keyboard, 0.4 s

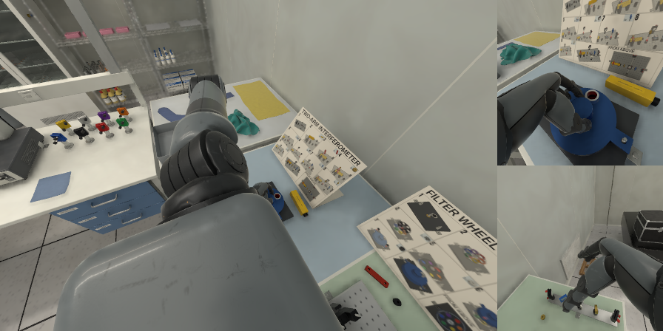R 524 370 -501, 60 76 26, 41 -1 -91, 93, tips 16 -9 123, 28 98 126, 6 102 125, -13 40 66. L 95 702 342, 43 90 -11, -18 -4 -98, 27, tips 16 -16 123, 26 -73 125, 6 -45 63, -14 -43 57. Base. Head 66 53. Camera 759, 0 79 61, 100 0 0

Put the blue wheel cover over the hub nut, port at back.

R> d23 f22 w77 k2 q16 l4 x26 thumb 0 5 0 index -1 -11 0 middle 0 -14 0 L> r1 z5 thumb -1 9 1 index 1 -9 1 middle 0 1 1 ring 0 1 1
